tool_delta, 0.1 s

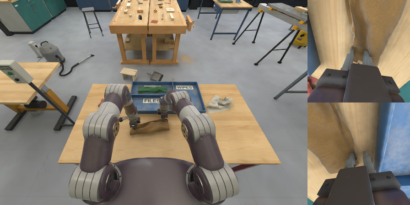R 76 868 513, 0 100 1, -10 -1 99, 28. L -144 869 436, 0 100 0, 0 0 -100, 30. Base. Head 0 52. Camera 1687, 0 79 61, 100 0 0

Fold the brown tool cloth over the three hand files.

R500501497 L500499496500500500500 B500500500
